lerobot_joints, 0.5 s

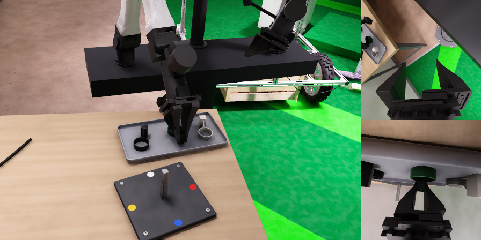R joints 10 17 124 -10 97 4, 512 -239 22, 77 1 -64, -3 100 -2, 17. L joints 32 -5 117 51 71 82, 266 59 121, 5 -42 -91, -73 60 -32, 75. Camera 1146 -479 597, -75 28 -61, 30 95 7
{"right_j1.pos": 9.8, "right_j2.pos": 16.7, "right_j3.pos": 123.8, "right_j4.pos": -10.4, "right_j5.pos": 96.7, "right_j6.pos": 4.4, "right_grip.pos": 23, "left_j1.pos": 31.6, "left_j2.pos": -5.0, "left_j3.pos": 117.4, "left_j4.pos": 51.5, "left_j5.pos": 70.8, "left_j6.pos": 82.1, "left_grip.pos": 100}

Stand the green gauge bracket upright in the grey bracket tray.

{"right_j1.pos": 9.8, "right_j2.pos": 16.9, "right_j3.pos": 124.1, "right_j4.pos": -10.9, "right_j5.pos": 96.7, "right_j6.pos": 4.4, "right_grip.pos": 51, "left_j1.pos": 31.6, "left_j2.pos": -5.0, "left_j3.pos": 117.4, "left_j4.pos": 51.5, "left_j5.pos": 70.8, "left_j6.pos": 82.1, "left_grip.pos": 100}
